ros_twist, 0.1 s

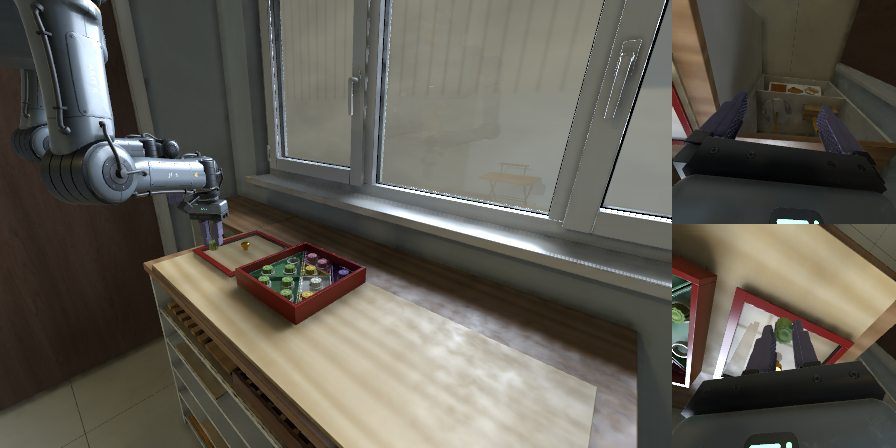R 258 -41 845, 0 1 -100, -67 74 1, 25. L 270 359 870, 0 0 -100, 0 100 0, 94. Base. Camera -25 -904 1206, 63 70 -35, 74 -67 1

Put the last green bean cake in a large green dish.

right_twist: {linear: {x: 0.177, y: -0.140, z: 0.006}, angular: {x: -0.06, y: -0.04, z: 0.59}}
right_gripper: {position: 0.023}
left_twist: {linear: {x: 0.000, y: 0.000, z: 0.000}, angular: {x: 0.00, y: 0.00, z: 0.00}}
left_gripper: {position: 0.094}
cmd_vel: {linear: {x: 0.000, y: 0.000}, angular: {z: 0.00}}
